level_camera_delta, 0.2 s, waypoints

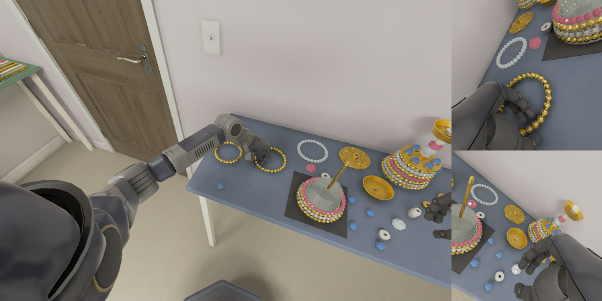R 439 415 149, 0 100 0, 36 0 93, 19, tips 15 30 125, 24 64 125, 7 64 125, -10 40 66, -21 39 60. L 121 615 465, 0 100 0, -95 0 -32, 24, tips 15 -27 124, 24 -66 125, 6 -67 125, -10 -41 66, -21 -39 59. Base. Camera 630, 0 76 65, 100 0 0

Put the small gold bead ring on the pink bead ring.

R500500500500500500499t500501500i500500500m500500500r500500500l500500500 L500501500500500500494t500495500i500505500m500504500r500500500l500500500 B500500500
